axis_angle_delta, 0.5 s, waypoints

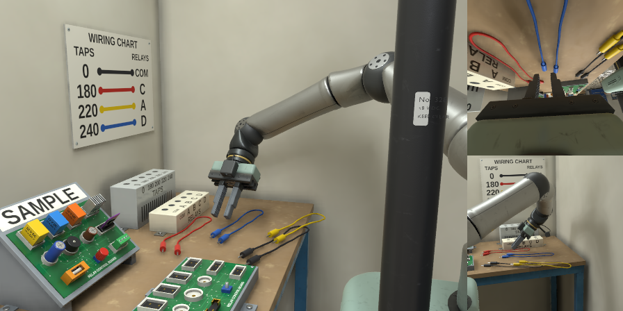R 325 501 50, -65 11 -75, -17 -99 0, 22. Base. Camera -525 201 343, 94 30 -18, 30 -95 0

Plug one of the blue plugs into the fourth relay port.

position: -1.3 0.4 -2.9; rotation: -0.01 0.02 1.00 1.4
base: 0.0 0.0 0.0
